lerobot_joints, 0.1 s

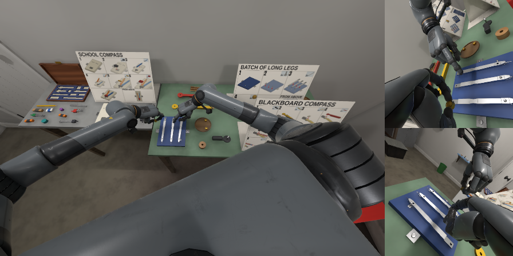R joints 14 44 -31 103 76 -60 -48, 497 -147 63, 0 10 -99, 27 96 10, 0, tips 35 77 94, 30 110 121, 6 40 65, -13 37 60. L joints 50 47 -75 101 68 -32 -19, 539 8 90, 14 -5 -99, -19 98 -8, 2, tips 16 -33 107, 25 -58 109, 6 -45 63, -14 -43 57. Torso joints 740. Base. Head -24 61. Camera 109 -26 696, 44 -19 -88, -40 -92 0
{"right_j1.pos": 14.0, "right_j2.pos": 43.6, "right_j3.pos": -31.0, "right_j4.pos": 102.6, "right_j5.pos": 75.5, "right_j6.pos": -59.7, "right_j7.pos": -47.6, "right_grip.pos": 0, "right_thumb_x.pos": 35.4, "right_thumb_y.pos": 77.2, "right_thumb_z.pos": 94.5, "right_index_x.pos": 29.6, "right_index_y.pos": 110.4, "right_index_z.pos": 120.9, "right_middle_x.pos": 5.6, "right_middle_y.pos": 40.1, "right_middle_z.pos": 64.8, "right_ring_x.pos": -13.0, "right_ring_y.pos": 37.3, "right_ring_z.pos": 59.6, "left_j1.pos": 50.3, "left_j2.pos": 46.6, "left_j3.pos": -75.2, "left_j4.pos": 100.7, "left_j5.pos": 67.9, "left_j6.pos": -32.5, "left_j7.pos": -19.0, "left_grip.pos": 3, "left_thumb_x.pos": 16.4, "left_thumb_y.pos": -32.5, "left_thumb_z.pos": 107.2, "left_index_x.pos": 24.9, "left_index_y.pos": -57.7, "left_index_z.pos": 108.8, "left_middle_x.pos": 5.6, "left_middle_y.pos": -45.2, "left_middle_z.pos": 63.5, "left_ring_x.pos": -13.5, "left_ring_y.pos": -42.7, "left_ring_z.pos": 57.0, "t1.pos": 739.7, "forward.pos": 0.0, "left.pos": 0.0, "turn_left.pos": 0.0, "pan.pos": -23.7, "tilt.pos": 61.5}

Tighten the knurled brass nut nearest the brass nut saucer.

{"right_j1.pos": 9.6, "right_j2.pos": 42.9, "right_j3.pos": -32.1, "right_j4.pos": 108.8, "right_j5.pos": 63.5, "right_j6.pos": -55.0, "right_j7.pos": -32.5, "right_grip.pos": 0, "right_thumb_x.pos": 35.3, "right_thumb_y.pos": 77.1, "right_thumb_z.pos": 94.5, "right_index_x.pos": 29.4, "right_index_y.pos": 110.3, "right_index_z.pos": 120.9, "right_middle_x.pos": 5.6, "right_middle_y.pos": 40.2, "right_middle_z.pos": 64.7, "right_ring_x.pos": -12.8, "right_ring_y.pos": 37.4, "right_ring_z.pos": 59.5, "left_j1.pos": 55.9, "left_j2.pos": 42.0, "left_j3.pos": -73.9, "left_j4.pos": 88.9, "left_j5.pos": 85.6, "left_j6.pos": -35.8, "left_j7.pos": -36.8, "left_grip.pos": 0, "left_thumb_x.pos": 17.9, "left_thumb_y.pos": -38.1, "left_thumb_z.pos": 105.2, "left_index_x.pos": 24.4, "left_index_y.pos": -52.3, "left_index_z.pos": 105.8, "left_middle_x.pos": 5.6, "left_middle_y.pos": -45.3, "left_middle_z.pos": 63.5, "left_ring_x.pos": -13.4, "left_ring_y.pos": -42.6, "left_ring_z.pos": 57.3, "t1.pos": 739.6, "forward.pos": 0.0, "left.pos": 0.1, "turn_left.pos": 0.0, "pan.pos": -23.6, "tilt.pos": 61.4}
